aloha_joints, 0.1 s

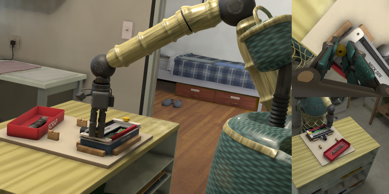R joints 154 -10 30 98 -5 -54 157, 663 120 94, 0 1 -100, 83 -55 0, 21. Torso joints 440. Camera -547 1063 575, 70 -68 -22, -67 -73 11
[2.695, -0.179, 0.520, 1.714, -0.085, -0.950, 2.746, 0.19, 0.440]

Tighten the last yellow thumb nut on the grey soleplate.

[2.694, -0.183, 0.519, 1.709, -0.085, -0.959, 2.747, 0.46, 0.440]
